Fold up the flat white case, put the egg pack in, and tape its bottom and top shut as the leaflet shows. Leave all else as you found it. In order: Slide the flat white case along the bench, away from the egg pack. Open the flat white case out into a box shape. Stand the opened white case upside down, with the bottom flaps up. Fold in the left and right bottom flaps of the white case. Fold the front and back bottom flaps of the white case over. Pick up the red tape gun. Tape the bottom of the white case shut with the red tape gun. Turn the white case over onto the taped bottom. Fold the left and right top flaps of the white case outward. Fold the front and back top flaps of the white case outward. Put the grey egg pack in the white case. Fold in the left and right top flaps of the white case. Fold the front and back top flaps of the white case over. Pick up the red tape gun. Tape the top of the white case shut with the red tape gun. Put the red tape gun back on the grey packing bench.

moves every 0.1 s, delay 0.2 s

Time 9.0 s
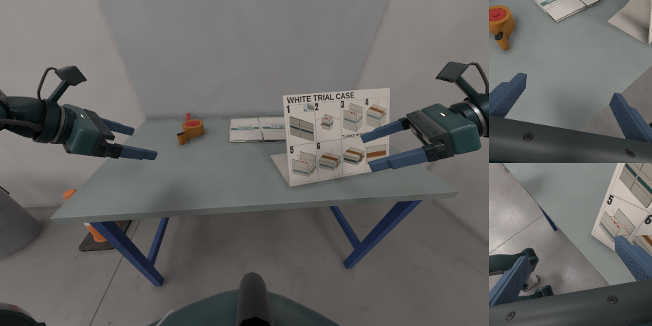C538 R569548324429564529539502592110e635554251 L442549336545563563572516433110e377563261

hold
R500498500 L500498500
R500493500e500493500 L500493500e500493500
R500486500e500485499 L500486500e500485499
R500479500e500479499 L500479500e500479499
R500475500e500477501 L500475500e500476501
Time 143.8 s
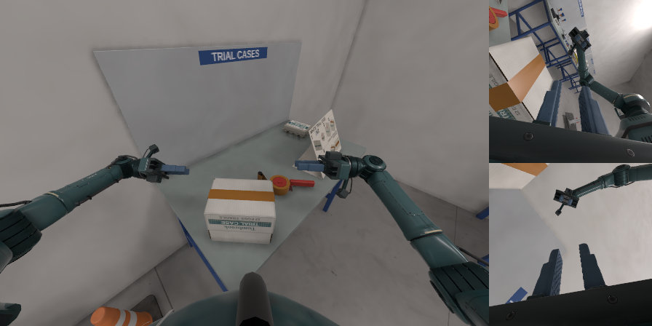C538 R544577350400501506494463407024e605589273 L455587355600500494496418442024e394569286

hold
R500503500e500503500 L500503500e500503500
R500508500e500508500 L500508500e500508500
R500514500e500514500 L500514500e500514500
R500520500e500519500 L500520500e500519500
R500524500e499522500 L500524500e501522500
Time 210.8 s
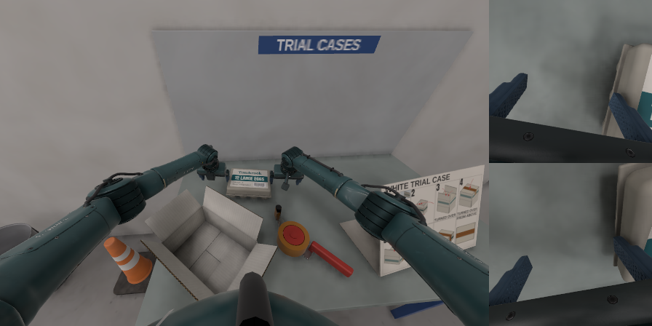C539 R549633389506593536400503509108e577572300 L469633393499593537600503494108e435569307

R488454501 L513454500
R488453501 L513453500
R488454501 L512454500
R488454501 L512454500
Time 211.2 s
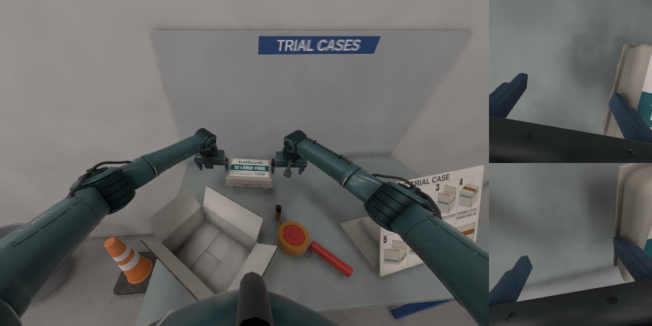C538 R549613389507593536400504509108e581565302 L469614394499593537600504494107e430561309

R488453500 L512453500
R488453500 L511452499
R488453500 L511453499
R488460500 L511460500
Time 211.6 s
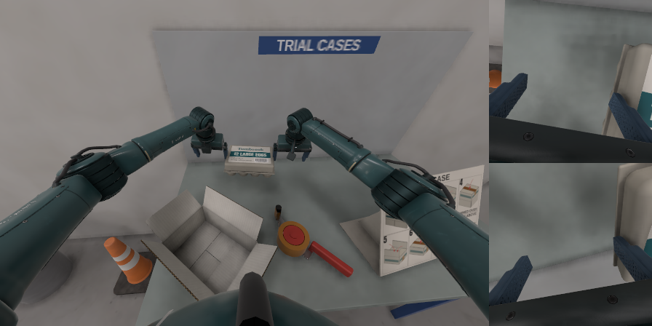C538 R549595389507593536400504509108e582558304 L469596394499593537600503494108e429552311

R488471500 L512471499
R488483500 L512482499
R488491499501498504500
hold
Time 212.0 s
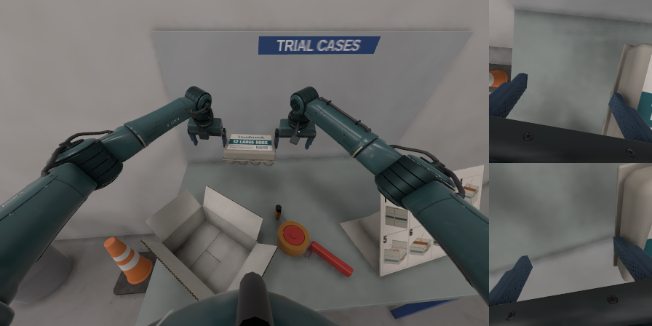C538 R549584389507593536401504509107e582552306 L469584394499593537600503494107e429547312

hold
hold
B496500500
B486502498
B471505496
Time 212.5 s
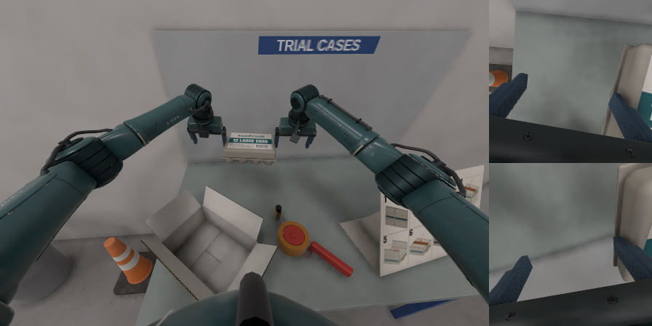C539 R549584389507593536401504510107e582552305 L469584394499593537600503494107e429547311

R488494497 B457507494
L511493495 B447508494
B443509493
B444509493
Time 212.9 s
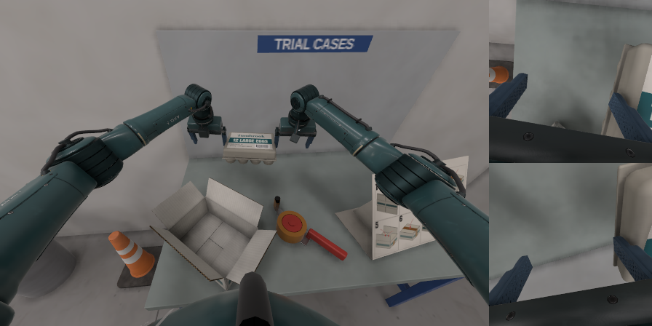C538 R549584389507593536401504510107e582552306 L469584394499593537600503494107e429547312

B450508493
B460506495
B473504496
B488502498
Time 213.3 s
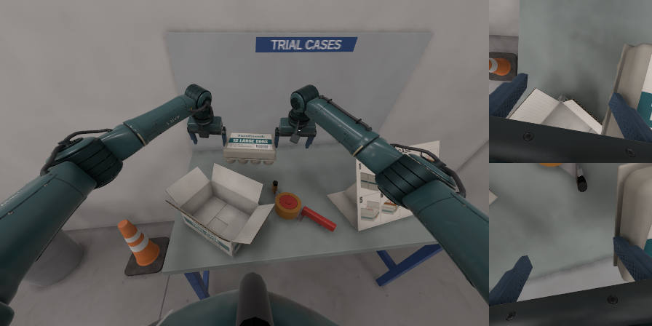C538 R549583389507593537401504510107e582552306 L469584394499593537600503494107e429547312

hold
hold
hold
hold
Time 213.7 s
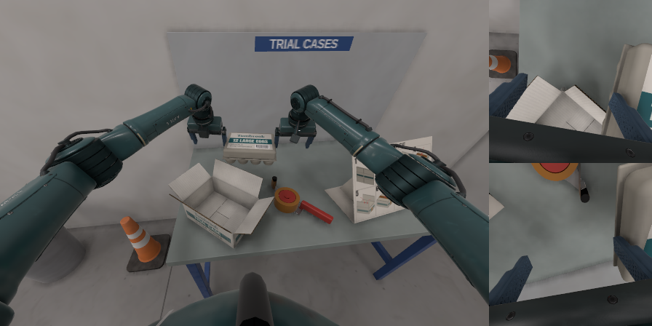C539 R549584389507593536401504510108e582552305 L469584394499593537600503494107e429547311

hold
hold
L511496499
R487496496501499504500 L510496497
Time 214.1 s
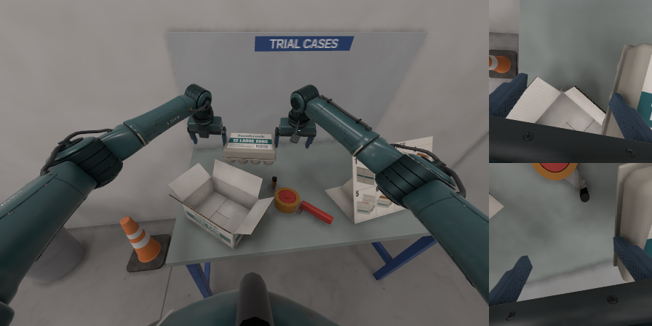C539 R549584389507593536401504510107e582552306 L469584394499593537600504494107e429547312

R485496494 L509496495500503496500
R482496488501500504500 L506496494500505496500
R479496481501502504500 L504496492501507496500
R477496475501504504500 L501496489501508496500
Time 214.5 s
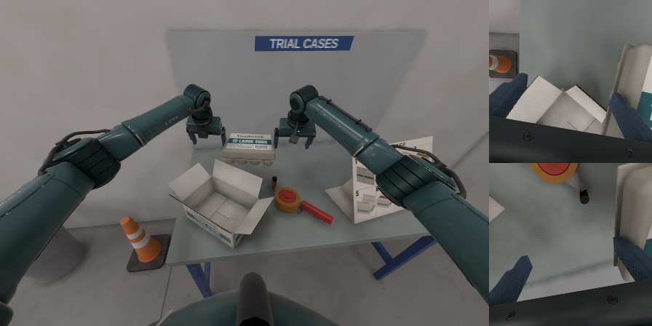C539 R548584386508593536401504512107e583553305 L468584393500593537600504492107e427547311

R475495472501504504500 L500496488500509496500
R472495467501505504500 L497497485500509496500
R471496464501506504500 L496497484500510496500
R470496461501507504500 L494497484500511496500
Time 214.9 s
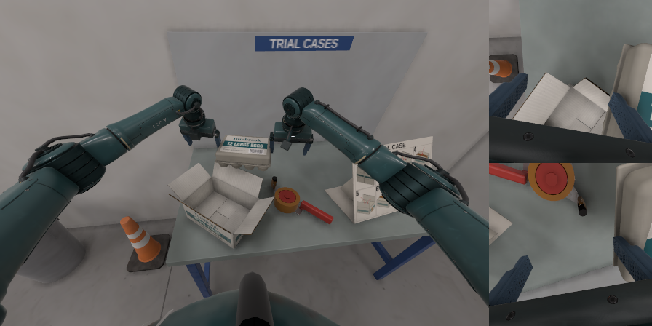C538 R542583374511593535402504521107e585557304 L463584388503593537598504482107e418549308

R470496460501507504500 L494497482500511496500
R470496461501507504500 L494497482500511496500
R469495459501508503500 L494497482500511496500
R469495461501508503500 L495497482500511496500
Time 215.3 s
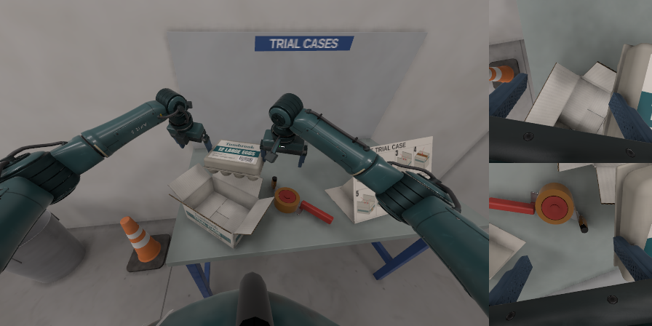C538 R533583357515593533406503534108e583562303 L456585382509593537595503469108e408550303

R469497464502507504500 L496498481499510496500
R471497468502506504500 L498497483499510497500
R473495470501506503500 L499497483499509497500
R476495474501505503500 L501498485499508496500
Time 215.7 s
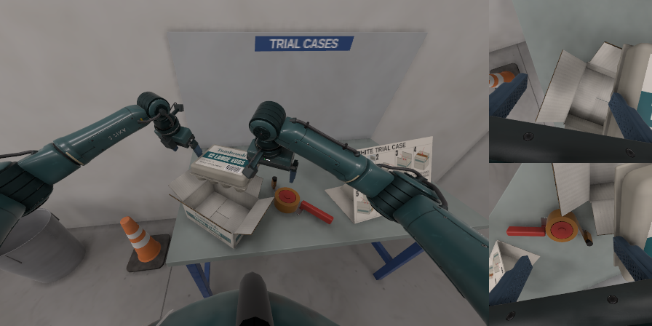C538 R523583341519593531411503545107e580559305 L450585376514592536590503457107e400551297

R479496478502504503500 L503498487499507496500
R484497485502503503500 L506496490499506497500
R488497492 L507497491
R491505496502500504500 L508504494499503497500
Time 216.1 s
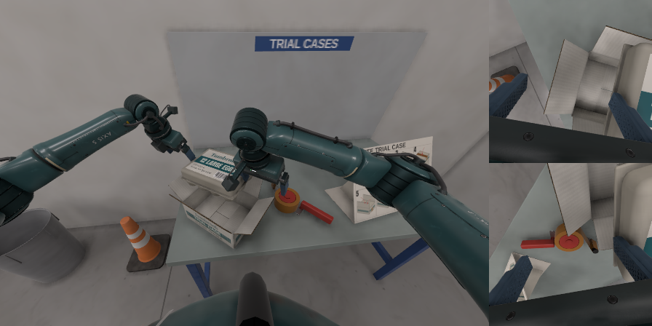C538 R517583332522593529415504552107e577553307 L447585372516592535587503451107e396552294

R493514499 L510513495
R493523501 L510522496
R493528502 L510529496
R492530502 L510530496
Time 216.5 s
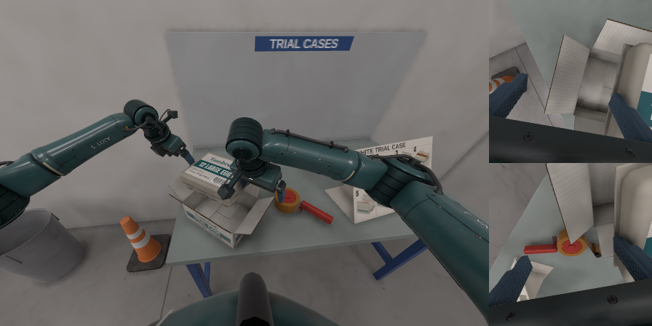C538 R516589330522593529415504553107e576556306 L447591371516592535586504449107e394554292

R493527502 L510527496
R493521502 L511522496
R493514502 L511515496
R493507502 L510507496
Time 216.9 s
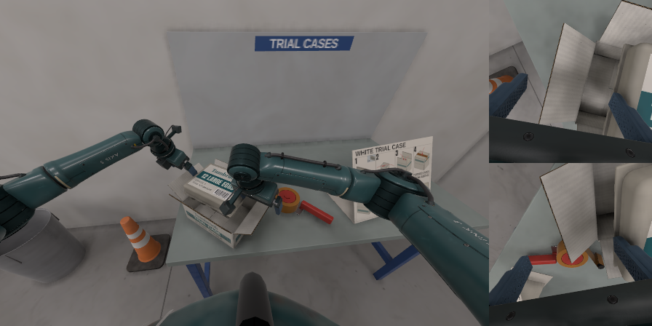C538 R516601330522593528415504553107e577562304 L447603371516592535586504449107e395559290

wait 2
L511498496
R493497503 L510498496
R489495504502501503500 L509499502498504496500
R485496506502502503500 L507500507498505496500
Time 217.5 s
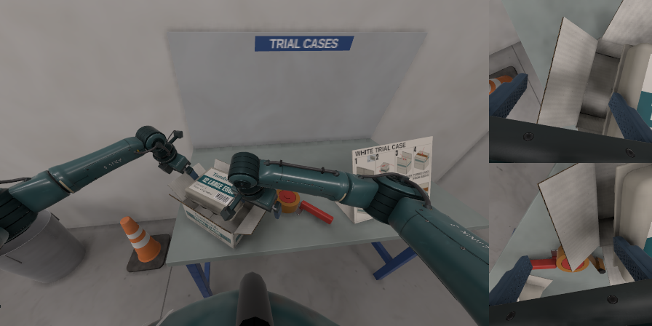C538 R516604330522593528415504553107e577563304 L447606371516592535586504449107e395560290

R487505506503501504500 L508506505499504496500
R491514503503500504500 L510513499499503497500
R493520502 L512520496
R492523502 L511524496
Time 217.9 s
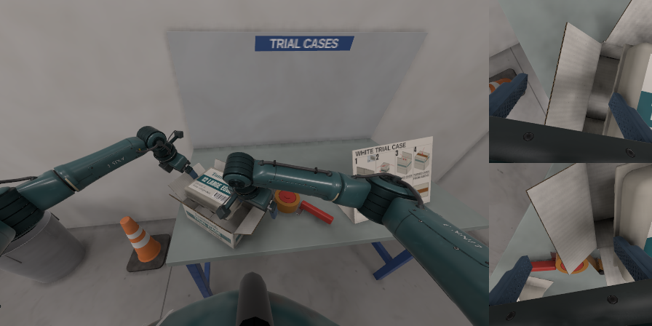C538 R514607331523593527417504556107e575565304 L446609374518592534584504446107e397561291

R492524503 L510526496
R492525503 L511526495
R493522503 L511524495
R493520503 L512521496
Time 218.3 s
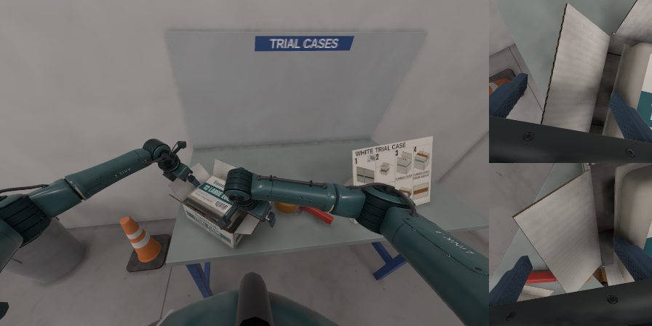C538 R513619331523593527418504556107e574571302 L446621374517592534584504446107e398566291

R492516503 L512518496
R492514503 L511515495
R492511503 L511513495
R492509503 L512512495
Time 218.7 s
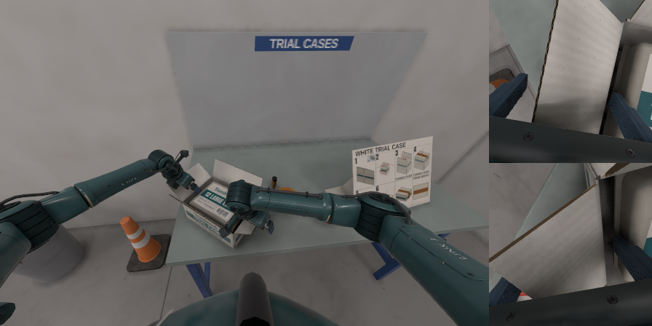C538 R514628331523593527418504556107e574575300 L446630374517592534584504446107e400569291

R492506503 L512509496
R492504503 L511506496
R492502503 L511504495
R492501503 L512503495
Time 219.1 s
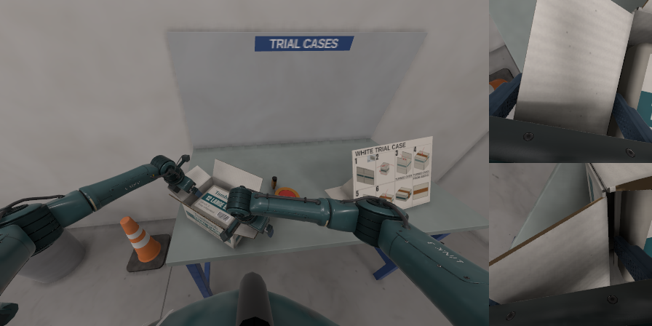C538 R514632331523593527417504556107e574576299 L446634375517592534584504446107e401571291

L512502496
R492498503 L511502496
hold
hold
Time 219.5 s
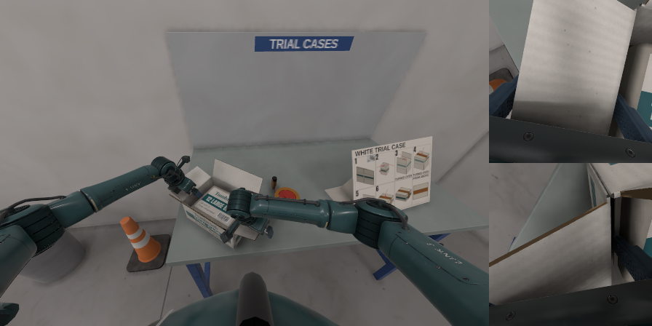C538 R514633331523593527417504556107e574577299 L446634374518592534584503446107e401571291

hold
R493498503 L510502497
R494499502 L509502498
R497498501 L506501500
R499496500 L504500501
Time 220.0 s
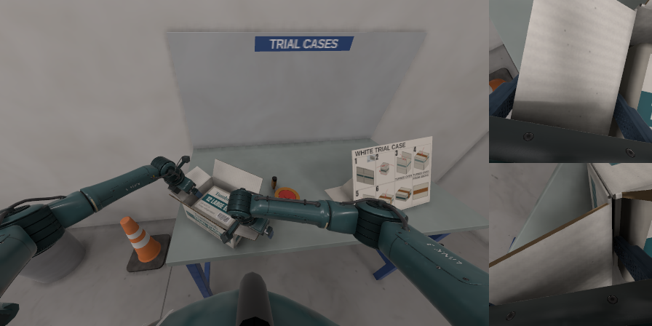C538 R514634331523593527417504556108e574577299 L446635375518592534584503446108e401571291

R500488499 L502493502
R500480499 L502484502
R500469500 L501471501
R501463499e505482508 L498465501
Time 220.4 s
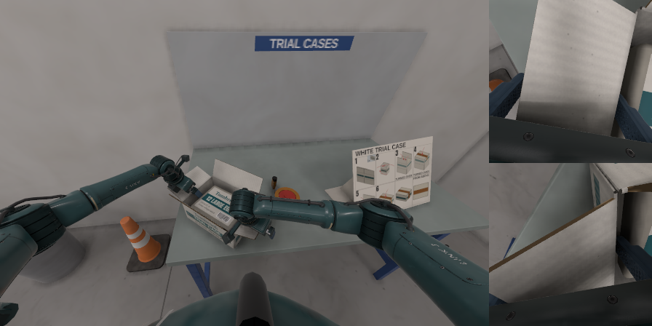C538 R514629330521593529417501555110e576576299 L446631375520592533584501445110e401570291

R501455500e505467514 L498458502
R502450500e505452517 L499454501
R502446499e504443516 L498449501
R502448498500500500460e504443511 L498450501500500500494
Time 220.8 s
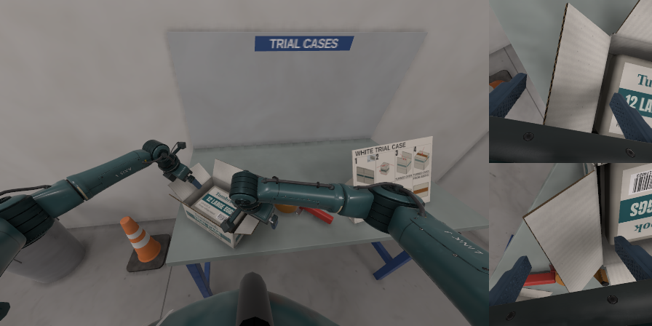C538 R515610330520593530417500555110e578562304 L446614375521592533583501445110e397563292

R502455499501498500460e506454505 L499457500498500500500
R502465500501495500460e507469501 L501469499496500501500
R503481500503490501460 L504492497493500503500
R504495500504485501460 L506516494490499505500
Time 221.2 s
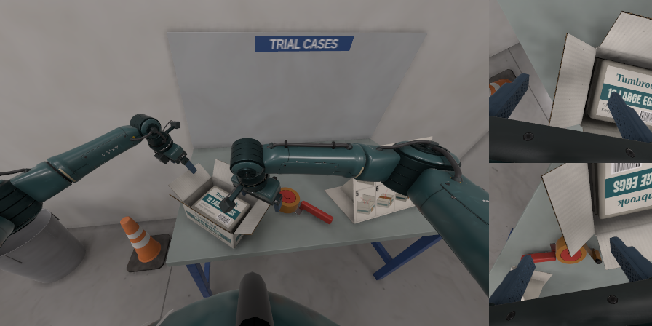C538 R516591329519593532415499552090e581543307 L445596375520593531583500445104e397556294

R504499501505483501460 L508529492488499506500
R504498501505483501460 L507531492488500506500
R504495500505483501460 L504519495492500504500
R504492500506483501460 L502506498
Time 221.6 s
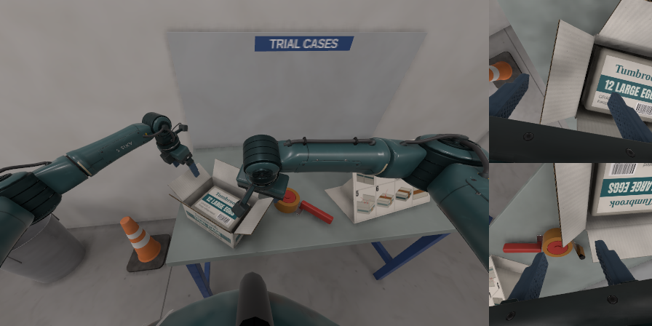C538 R517589329510591540406495533059e586542306 L448604373514598517584498446104e402557298

R504492500506483501460 L500500499
R504495500505484501464
R504497500505483502500
R503499499505483502500e523499487
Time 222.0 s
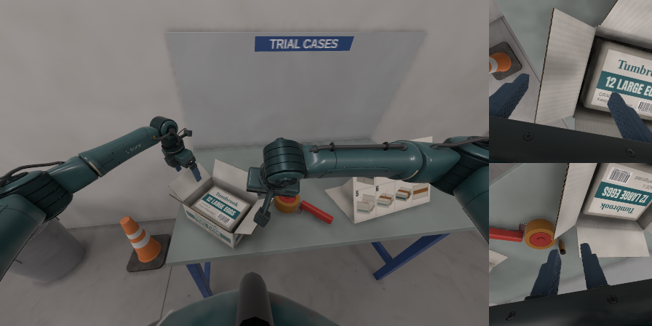C538 R519587329497587549401492508023e595541302 L448607372511599512584497446104e405558300

R503500499505483501500
R503500499506483501500
R504500499505483501500
R504500499505483501500
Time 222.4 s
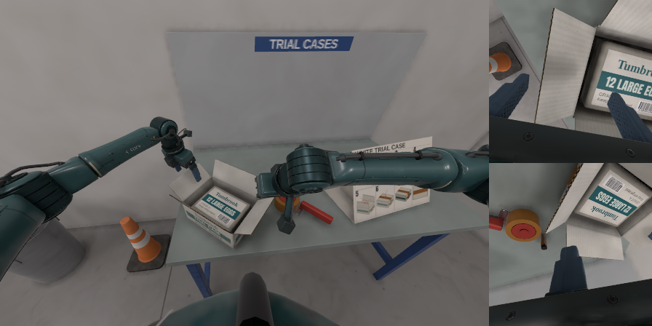C538 R520586328482583553402491482000e604541297 L448607372511599512584497446104e405558300

R504500498505483501500
R503502498505483501500
R503509498505483501500
R503518498506483502500
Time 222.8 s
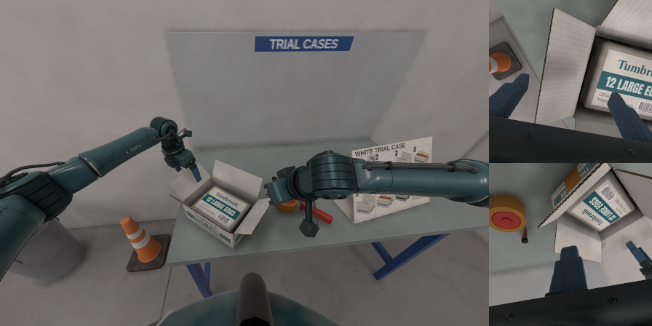C538 R522586327465578552412492454000e615543288 L448607372511599512584497446104e405558300

R503527498506483502500
R503532498505483501500
R503537498505483501500e509512486
R503541498505483501500e508509489
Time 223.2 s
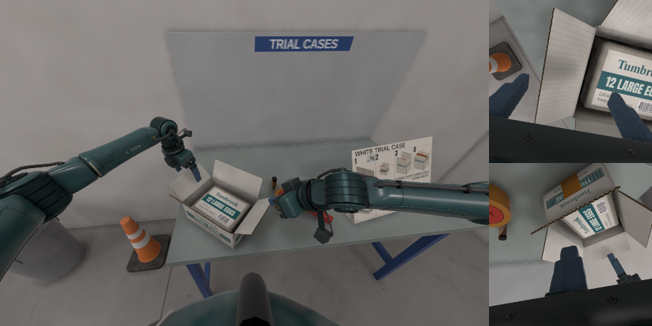C538 R523597327451573548427495432000e622549280 L448607372511599512584497446104e405558300

R503543498505483501500
R502540498505484501500
R502526498503490501500
R501509499
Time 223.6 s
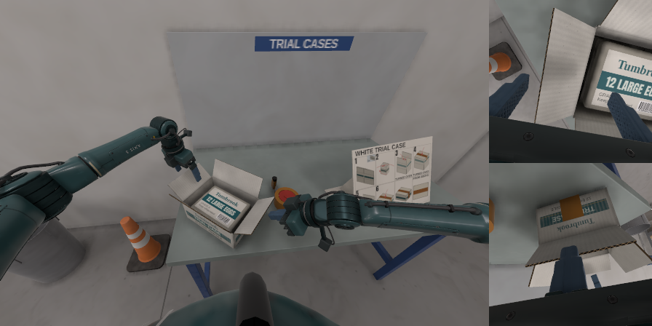C538 R524614326439568539446500416000e623553277 L448607372511599512584497446104e405558300

L500500500
hold
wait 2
R499499500
L500500501
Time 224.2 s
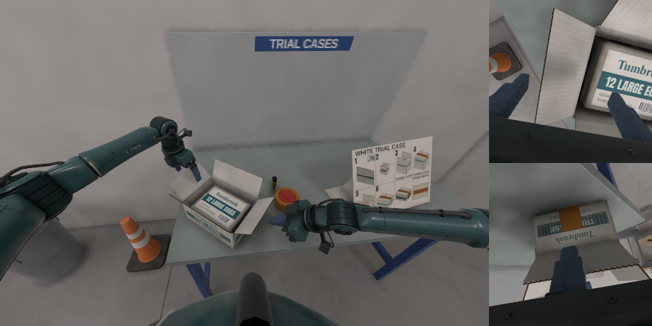C538 R524617326437568538448500414000e623553277 L448607372511599512584497446104e405558300

hold
hold
hold
R495509503499500498500 L498511500500500501500
R491517506498500496500 L496523500501499502500
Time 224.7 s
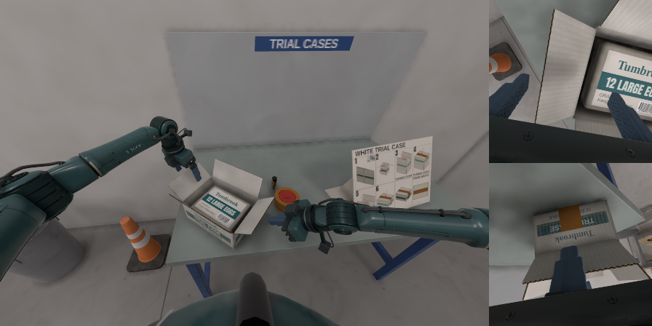C538 R524616326437568538448500414000e623553277 L448607372511599512584497446104e406558300

R493514504498500497500 L494530500501498502500
R497502502 L495527499
R490486506 L501516497500499501500
R481473512 L507504495
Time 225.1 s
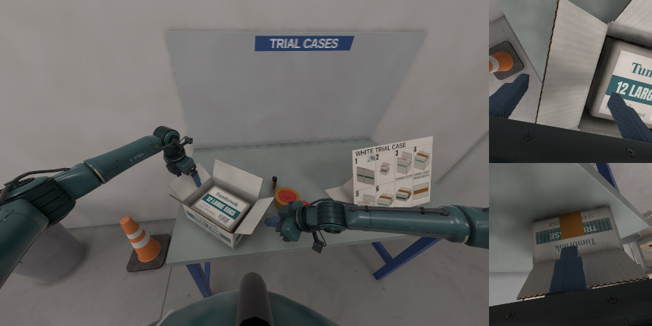C538 R522621327440571537448500414000e620556281 L446618372509599513585500447104e406562299

R478473514 L512490493
R479479513 L516480490
R478485513 L521477487
R477491514e480496518 L524482485
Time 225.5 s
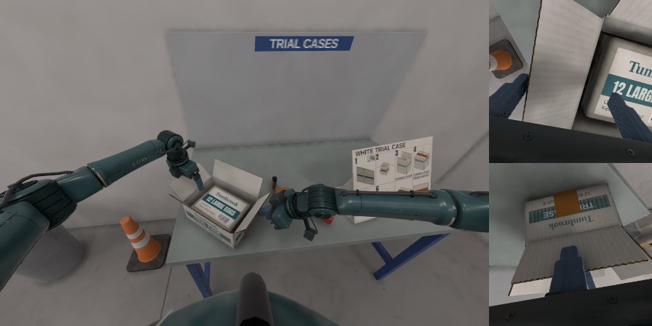C538 R513611333440571537448500414000e614552288 L451615369508599513585500448104e406561299

R476497515e478498518 L528487484
R476502515e478503516 L530492482
R478509513e479508513 L526498482
R481515511e481511510 L521501483
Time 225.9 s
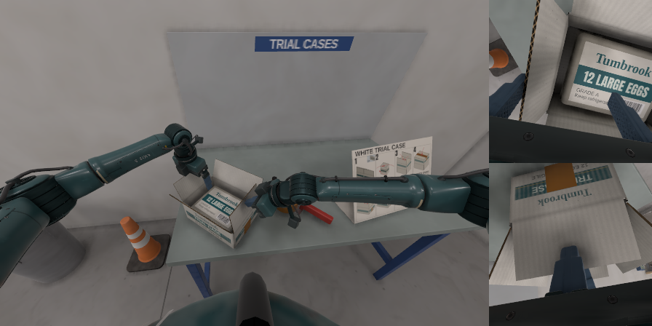C538 R503609339440571537448500414000e605551295 L463609362508599514585501448104e407560300

R487519507e486512506 L519505483500500499500
R493521504e490513503 L519509484
R498520502e495512500 L517514484
R501519499e497510499 L515518485
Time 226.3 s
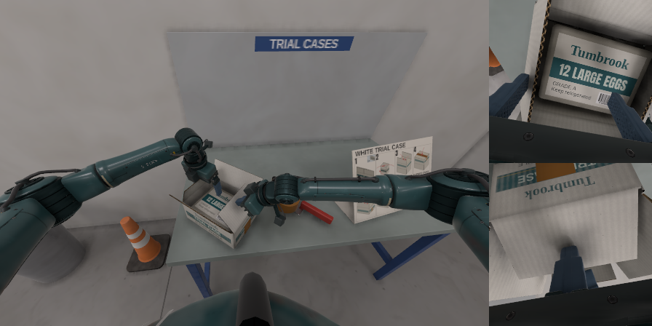C538 R497615343439570537448500414000e598556299 L471610355508599514585501448104e408562300

R503516498 L512520488
R503513498 L508520491
R503511498 L505519493
R503509499 L503517495
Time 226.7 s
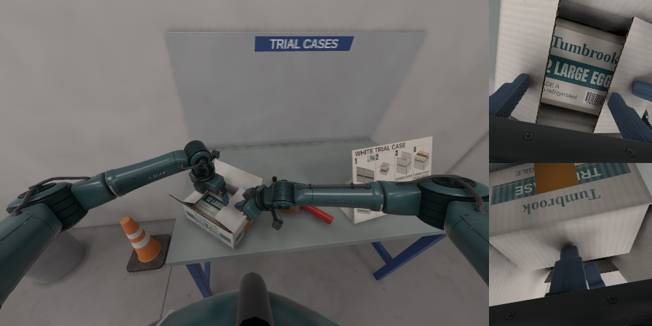C538 R496621343439570537448500414000e597559298 L476618350508599514585501448104e410566300

L502514497
L500510499
L500506500
R502502499
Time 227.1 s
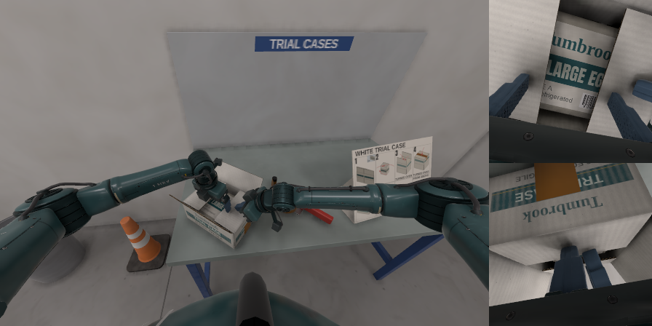C538 R497622343439570537448500414000e597560298 L477623349508599514585501448104e411568299

hold
hold
R504481506
R507461513
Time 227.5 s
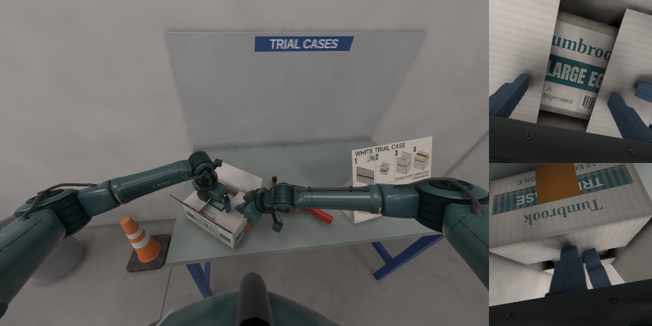C538 R497622343440571537448500414000e597560298 L477624349508599514585501448104e411569299

R508451516
R509454516e506464502
R512463522
R515476529
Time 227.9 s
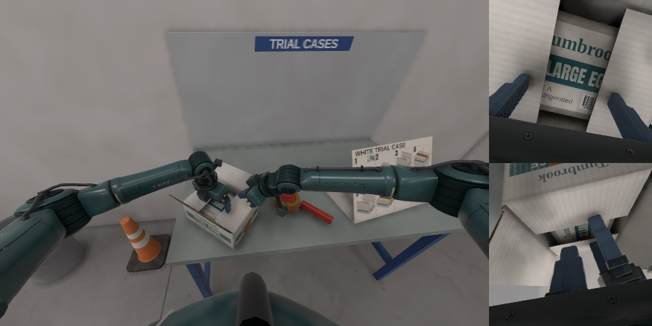C538 R500604349440571537448501414000e600546299 L477623349508599514585500448104e411569299

R520487536
R523497540
R523503541
R521508537
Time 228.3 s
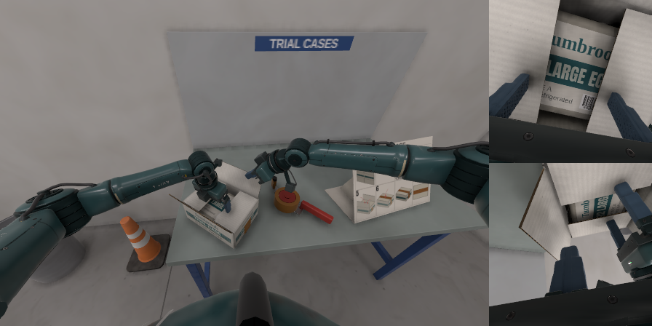C538 R508597363440571537448501415000e600543299 L477623349508599514585500448104e411568299

R513522524500500500500
R504535507e493518501
R492524488e498506500
R484503475e503491500
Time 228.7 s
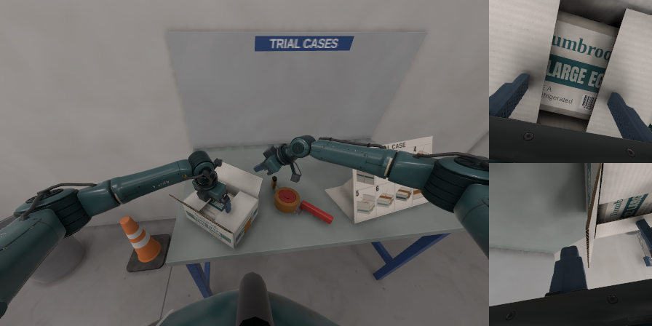C538 R514604374440571536448500414000e598549300 L477623349508599514585500448104e411569299

R483495472e504487500
R485498475e504489499
R486501476
R485504476
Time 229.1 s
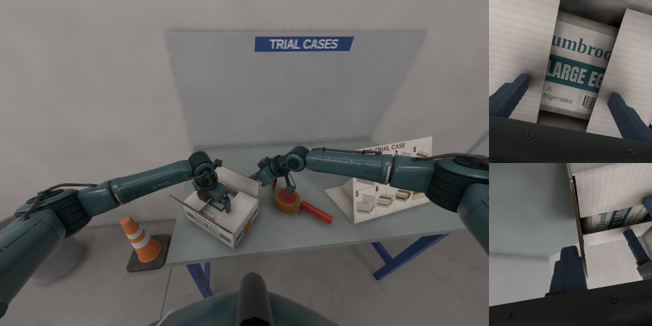C538 R508607363440571537448501415000e598547300 L477624349508599514585500448104e411569299

R485509476
R485515477 L499499500
R486521480 L496483497
R488526484 L493465493
